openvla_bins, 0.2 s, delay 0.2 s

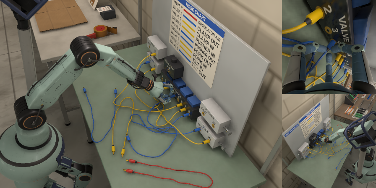R 163 16 1508, 76 39 53, 56 4 -83, 14, tips 0 -16 132, 13 7 132, -13 8 132. Base. Camera 1105, 0 -72 -70

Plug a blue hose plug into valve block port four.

118 121 112 128 127 127 43 128 128 128 128 128 128 127 128 128 128 128 128
